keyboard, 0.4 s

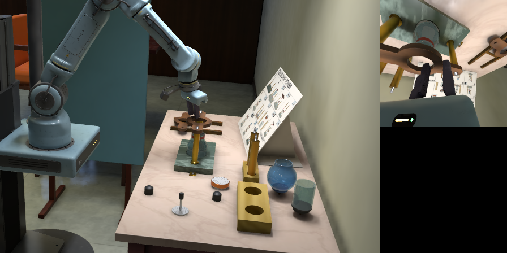R 46 539 1613, 17 98 11, -56 0 83, 26. Camera 702, 3 35 94, 100 -7 0

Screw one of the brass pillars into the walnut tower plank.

> d46 r37 s25 k2 q6 j2 z20
